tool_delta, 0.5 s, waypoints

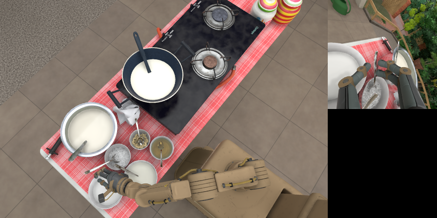R -227 929 37, -82 49 30, -17 -71 69, 12, tips 0 -31 122, 10 -2 117, -10 -7 112. Camera 1817, 2 95 31, 100 -2 0

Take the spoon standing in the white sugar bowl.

R483490556499497498501t500500500i500500500m500500500
